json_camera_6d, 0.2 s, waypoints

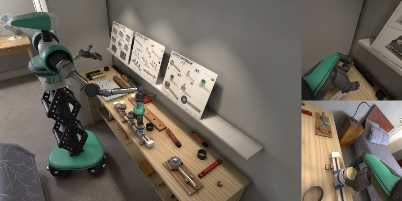R -68 145 1437, 0 83 56, -12 56 -82, 35, tips 16 23 124, 22 72 125, 6 74 125, -10 43 56, -22 42 51. L -524 -442 2147, 75 43 51, 21 57 -79, 52, tips 15 -13 124, 24 -81 125, 6 -80 125, -10 -41 66, -21 -39 60. Base. Camera 1096, 1 -82 -58
{"right": {"position": [-0.068, 0.145, 1.437], "rotation": [0.993, 0.072, -0.097, -0.121, 0.560, -0.820], "gripper": 0.035, "thumb": [0.016, 0.023, 0.124], "index": [0.022, 0.072, 0.125], "middle": [0.006, 0.074, 0.125], "ring": [-0.010, 0.043, 0.056], "little": [-0.022, 0.042, 0.051]}, "left": {"position": [-0.524, -0.442, 2.147], "rotation": [0.631, -0.699, -0.335, 0.211, 0.571, -0.794], "gripper": 0.052, "thumb": [0.015, -0.013, 0.124], "index": [0.024, -0.081, 0.125], "middle": [0.006, -0.080, 0.125], "ring": [-0.010, -0.041, 0.066], "little": [-0.021, -0.039, 0.060]}, "base": [0.000, 0.000, 0.000]}

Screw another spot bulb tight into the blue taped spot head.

{"right": {"position": [-0.067, 0.140, 1.438], "rotation": [0.993, 0.071, -0.093, -0.117, 0.568, -0.815], "gripper": 0.020, "thumb": [0.022, 0.063, 0.107], "index": [0.020, 0.051, 0.119], "middle": [0.006, 0.052, 0.117], "ring": [-0.010, 0.043, 0.056], "little": [-0.021, 0.041, 0.051]}, "left": {"position": [-0.524, -0.442, 2.148], "rotation": [0.631, -0.700, -0.334, 0.211, 0.569, -0.794], "gripper": 0.052, "thumb": [0.015, -0.013, 0.124], "index": [0.024, -0.081, 0.125], "middle": [0.005, -0.080, 0.125], "ring": [-0.010, -0.041, 0.065], "little": [-0.021, -0.039, 0.060]}, "base": [0.000, 0.000, 0.001]}
